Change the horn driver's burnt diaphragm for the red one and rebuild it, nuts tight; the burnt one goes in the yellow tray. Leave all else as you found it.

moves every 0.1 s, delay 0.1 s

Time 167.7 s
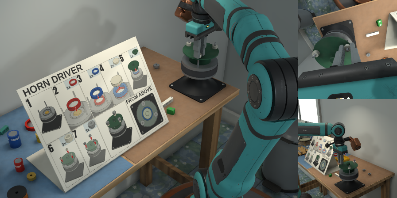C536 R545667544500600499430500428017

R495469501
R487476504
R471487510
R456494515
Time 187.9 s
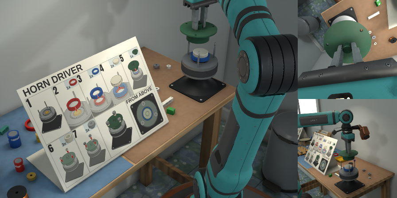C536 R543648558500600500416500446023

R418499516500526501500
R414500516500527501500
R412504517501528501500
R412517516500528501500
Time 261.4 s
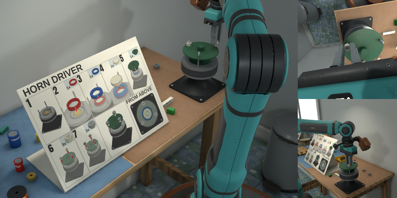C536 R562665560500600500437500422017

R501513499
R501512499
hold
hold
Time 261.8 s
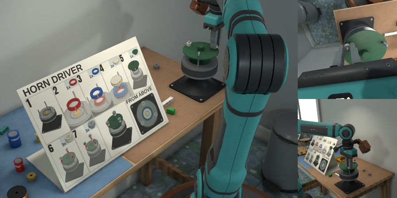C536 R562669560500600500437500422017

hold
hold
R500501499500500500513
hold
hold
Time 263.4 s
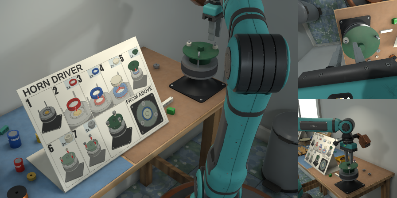C536 R559659561500600500437500422030

R429498501
R421500502
R418507502
R416518502
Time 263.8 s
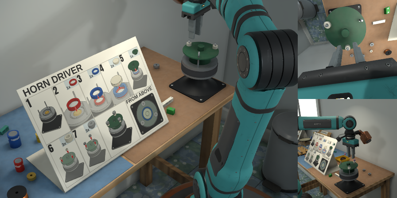C536 R540658562501600500437500422030

R415536501
R416554502
R418568501
R424577501
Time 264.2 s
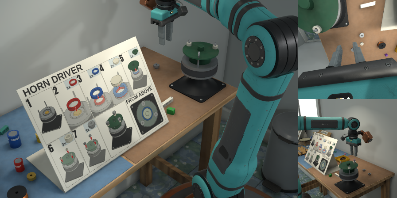C536 R514667563501600500437500422030

R439579500
R456576499
R474563499
R487547499
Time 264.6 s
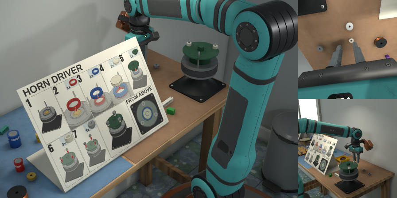C536 R492693564501600499437500422030

R495528499
R499514499
hold
hold
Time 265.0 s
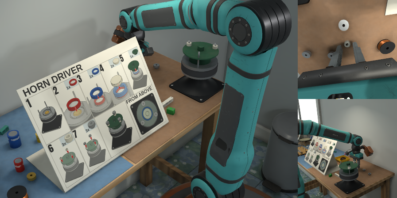C536 R490702564500600499437500422030

hold
hold
R501504499
R501508499
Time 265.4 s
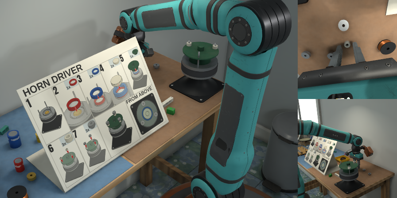C536 R490703564500600500437500422030

R501512499
R500513499
R500510500
R500506500
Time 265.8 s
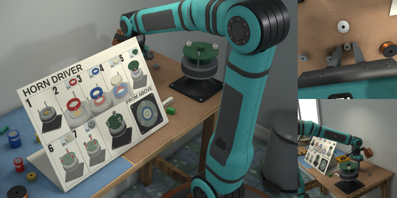C536 R490706563500600499437500422030

hold
hold
R500499499500500500479
hold
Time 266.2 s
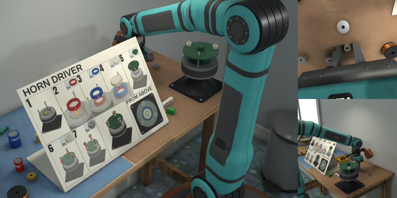C536 R490708564500600500437500422030

hold
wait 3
R501490499
R502478499
R506457498
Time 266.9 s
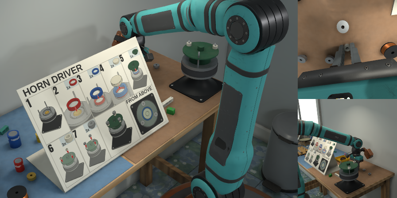C536 R490707564500600499437500422017

R513439496
R529424489
R547416483
R564413477
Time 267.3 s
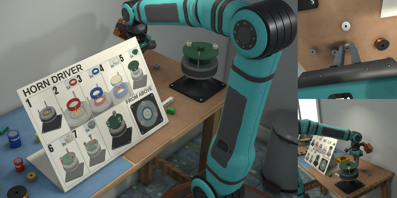C536 R493692563500600500437500422017

R575415472
R581427470
R583443469
R583466469
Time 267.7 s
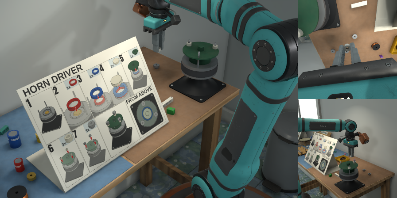C536 R517664554499600500437499422017

R578486471
R565504476
R549514481
R531514488
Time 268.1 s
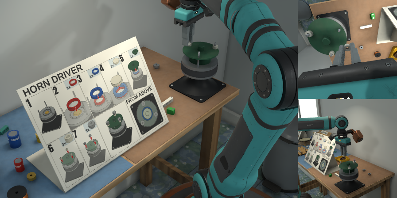C536 R537659546499600500437499422017

R517510494
hold
hold
hold
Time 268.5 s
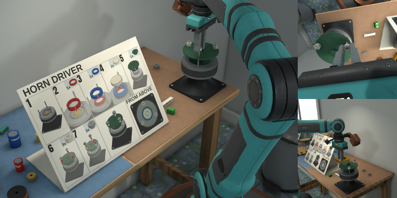C536 R545662543500600500437500422017

hold
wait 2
R500501500
R501503500
R501506500
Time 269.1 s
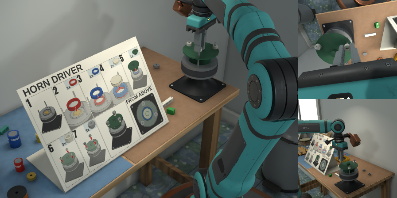C536 R545663544500600500437500422017

R501509499
R500511499
R500513499
R501513499
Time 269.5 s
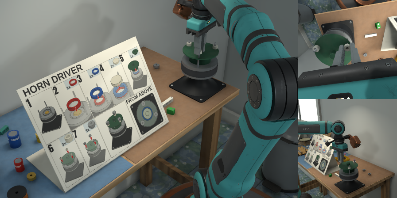C536 R545665544500600500437500422017

R501513500
hold
hold
hold
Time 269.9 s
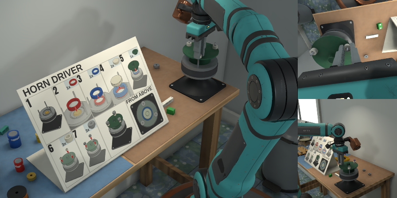C536 R545669544500600500437500422017

hold
R500501499500500500513
hold
hold
hold
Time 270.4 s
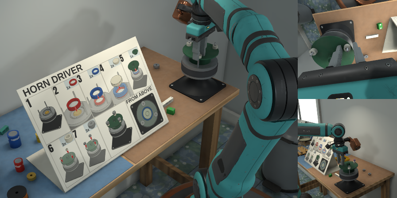C536 R545669544500600500437500422030

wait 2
R501492499
R501483500
R501472500
R499466501500499500500
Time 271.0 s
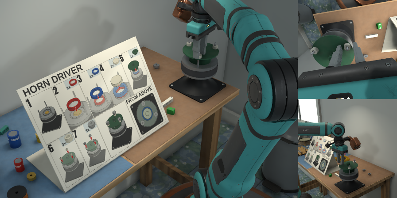C536 R545667544500600500437500422030

R494471507500495500500
R488480516500490500503
R477490531500480500500
R467496545500471500500
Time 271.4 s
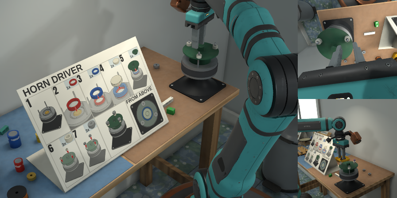C536 R543659546500600500442500419030

R459499556500464500500
R454501562500461500505
R451507564500459501500
R451517565500458501500
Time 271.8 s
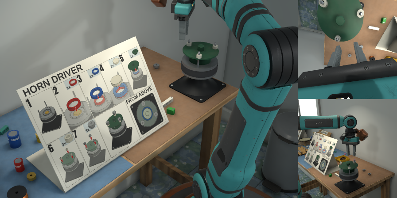C536 R531658563501600500475500403035

R452535564500458501500
R454552560500461501500
R462567550500467501500
R471575537500475500500
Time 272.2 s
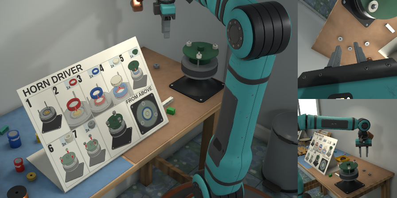C536 R515672585500600499522499403035

R482577522500484500500
R491573511
R497560504
R500545500501499501500
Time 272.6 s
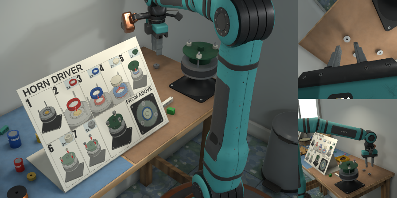C536 R511692591501600499535499406035

R500527499
hold
hold
hold
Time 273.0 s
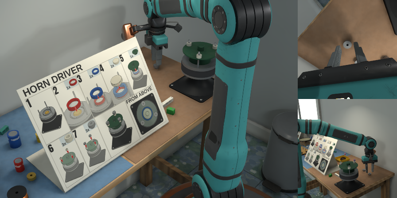C536 R511701591500600500536500407035

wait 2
R500504499
R500509499
R500514499
R500516499
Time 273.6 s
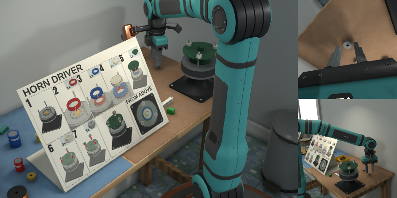C536 R511703591500600500536500407035

R501512499
R500507499
hold
hold
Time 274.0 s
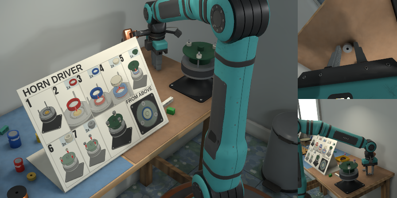C536 R511707591500600500536500407035

R500500499500500500478
hold
hold
hold
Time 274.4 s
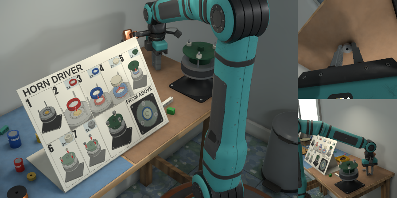C536 R511707591500600500536500407024

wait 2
R501490499
R501479499
R500459499
R501442499500499500500
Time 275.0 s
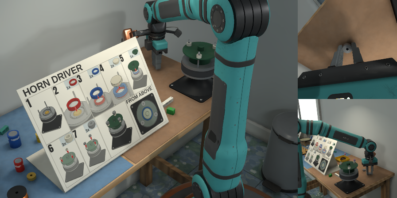C536 R511706591500600500536500407024

R505428495500495500500
R512420489500488500500
R525417478500475500500
R538417466500461500500
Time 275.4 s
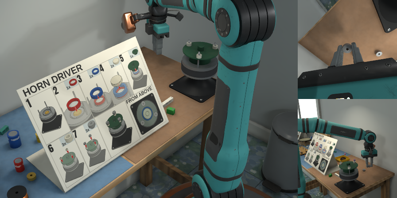C536 R512687590500600500540500408024

R550426456500450499500
R557439451499443499500
R555461452499444499500
R550481457499449499500
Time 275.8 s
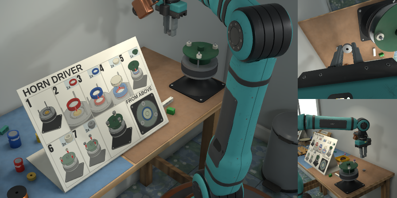C536 R525663579499600501577501436024

R537500468499462499500
R525511479499476499500
R513513488499487499500
R506509494
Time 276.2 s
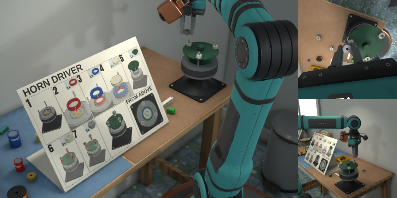C536 R537660567500600500597501476024

hold
hold
hold
hold
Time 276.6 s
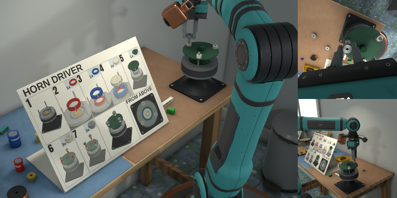C536 R539662566500600499598500482024

R500501499
R500503499
R500508499
R501511499
R501510499
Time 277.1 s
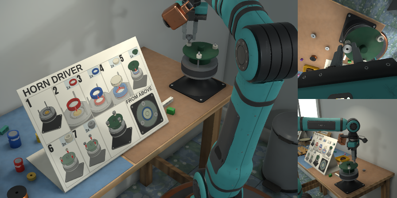C536 R539664566500600499598500481024

hold
hold
hold
R501501500501523500500
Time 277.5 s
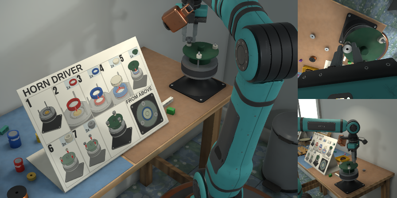C536 R539665566500600500598500481024

R501501500501547500500
R501501500501567500500
R501501500501575500500
R501501500500577500500
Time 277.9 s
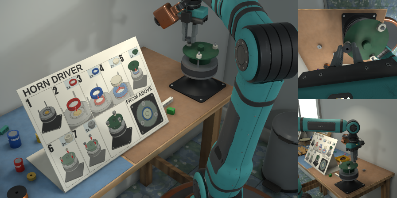C536 R539665566500600500580500440024

R501501499500578500500
R501501499501579500500
R501501499501579499500
R501501499500579499500
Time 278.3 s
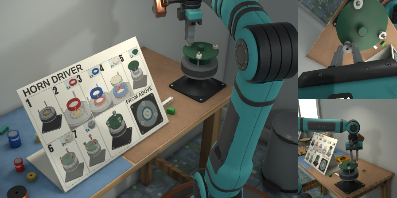C536 R539665566500600500499500400024

R501501499500579499500
R501501499500579500500
R501501499500579500500
R501501499500579499500
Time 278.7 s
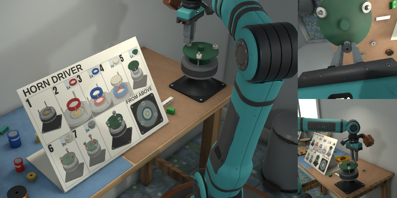C536 R539665566499600500433499426024

R501501499500579499500
R501501499500579499500
R501501499500579499500
R501501499500579499500
